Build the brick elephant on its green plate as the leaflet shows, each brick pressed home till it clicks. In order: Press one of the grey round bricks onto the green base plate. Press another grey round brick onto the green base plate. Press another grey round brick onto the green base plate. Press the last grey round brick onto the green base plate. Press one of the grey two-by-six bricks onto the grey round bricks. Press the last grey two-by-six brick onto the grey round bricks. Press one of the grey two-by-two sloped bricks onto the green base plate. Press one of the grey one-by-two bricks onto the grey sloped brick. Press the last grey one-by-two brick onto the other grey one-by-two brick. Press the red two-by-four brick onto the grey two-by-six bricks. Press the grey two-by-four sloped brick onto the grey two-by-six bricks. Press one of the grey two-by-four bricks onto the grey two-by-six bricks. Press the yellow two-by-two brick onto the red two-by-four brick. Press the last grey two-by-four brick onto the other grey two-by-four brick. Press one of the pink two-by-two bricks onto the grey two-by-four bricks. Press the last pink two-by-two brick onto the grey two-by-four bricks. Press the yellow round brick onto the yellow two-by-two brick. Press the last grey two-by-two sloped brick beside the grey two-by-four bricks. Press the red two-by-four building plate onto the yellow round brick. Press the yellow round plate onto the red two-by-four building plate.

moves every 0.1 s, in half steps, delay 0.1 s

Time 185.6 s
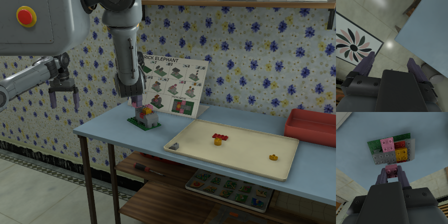C522 R459630591500600500563500422030e463575504 L381626574500600500600500492094e348583491

hold
hold
R502512500
R502524500
R502524500
R504520500
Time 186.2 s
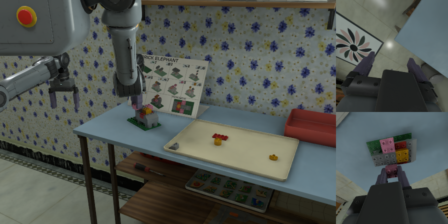C522 R459634591500600500563500422030e461575504 L381626575500600500600500492094e348583491

R504512500
hold
R500502500
hold
hold
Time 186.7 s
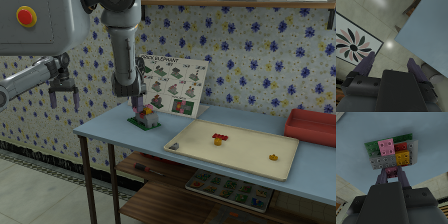C522 R460636591500600500563500422030e461575504 L381626575500600500600500492094e348583491

hold
R500502500
R500504500
R500504500
R500506500
R500508500
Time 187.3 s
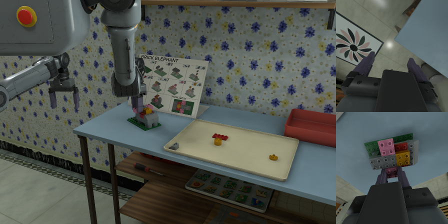C522 R460637591500600500563500422030e461575504 L381626575500600500600500492094e348583491

R500508498
R500508496
R500510496
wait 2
R500506498
R500502500500500500510
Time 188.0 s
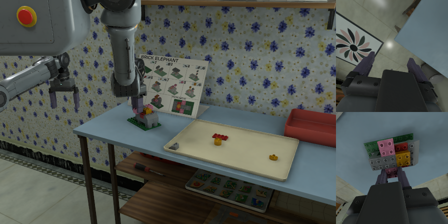C522 R460637591500600500563500422030e460575504 L381626575500600500600500492094e348583491

hold
hold
hold
hold
hold
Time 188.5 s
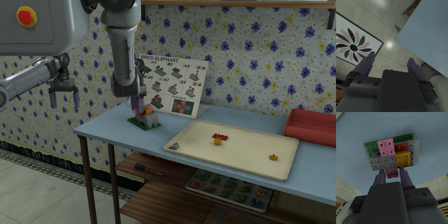C522 R460638591500600500563500422040e460575504 L381626575500600500600500492094e348583491

hold
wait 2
R500478500
R504458498500500500504
R515454492
R530460482498498500500
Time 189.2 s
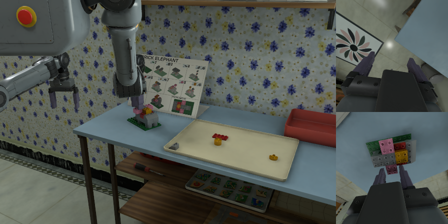C522 R462629590500600501563500422044e464576503 L381626575500600500600500492094e348583491

R551476470498494500500
R569492457500492500500
R580506450500490500500
R584514447500490500500
R586518449500492500500
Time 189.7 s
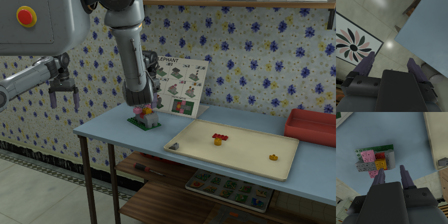C522 R483629578500600501569500428044e473580492 L381626575500600500600500492094e348583491

R586518449498490500500
R586518449498490500500
R586518449500490500500
R586518447500492500500
R586518447500492500500
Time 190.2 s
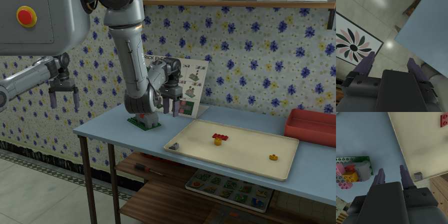C522 R504633564499600500575500433044e475583481 L381626575500600500600500492094e348583491

R586518449500490498500
R586518449500490498500
R586516449500490500500
R586516449500490500500
R586518449500492498500
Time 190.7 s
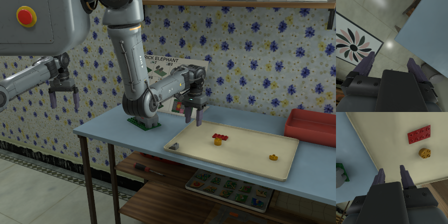C522 R528638550499600500581501441044e475583478 L381626575500600500600500492094e348583491

R582520449500492498500
R573518455500492500500
R562518464500494500500
R543520476500496498500
R526520485500496498500
